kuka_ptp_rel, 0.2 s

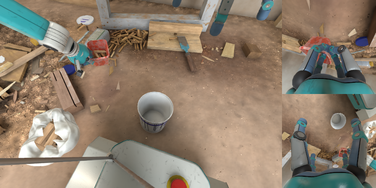R joints 97 31 -66 107 76 -97 4, 447 -19 474, 0 0 -100, 0 100 0, 126, tips 0 -73 123, 72 0 123, 0 72 123, -72 0 123. L joints 58 60 -85 80 11 -30 78, 525 403 154, 49 4 -87, -85 25 -46, 1, tips 0 4 121, 7 0 123, 0 -10 124, -6 0 122. Torso joints 20. Camera 151 23 588, 53 18 -83, 33 -95 0

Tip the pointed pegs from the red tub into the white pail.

R: PTP_REL {A1 -1.35, A2 4.95, A3 0.95, A4 0.21, A5 0.52, A6 0.87, A7 -4.78}
L: PTP_REL {A1 -0.16, A2 0.52, A3 1.63, A4 8.78, A5 0.09, A6 -7.67, A7 1.11}
L: GRIP(0.0)
SET_torso({t1 1.3})
